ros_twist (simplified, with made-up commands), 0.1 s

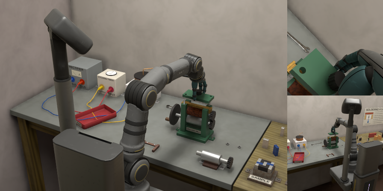R 534 -39 197, 0 0 -100, 100 -2 0, 52, tips 13 8 105, 17 72 105, 3 72 106. Base. Camera -874 -621 961, 76 46 -45, 51 -86 -1

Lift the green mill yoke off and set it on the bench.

twist: {linear: {x: 0.080, y: -0.201, z: 0.043}, angular: {x: 0.00, y: 0.01, z: 0.04}}
gripper: {position: 0.037}
thumb: {thumb_x: 0.000, thumb_y: 0.000, thumb_z: 0.000}
index: {index_x: 0.000, index_y: 0.000, index_z: 0.000}
middle: {middle_x: 0.000, middle_y: 0.000, middle_z: 0.000}
cmd_vel: {linear: {x: 0.000, y: 0.000}, angular: {z: 0.00}}
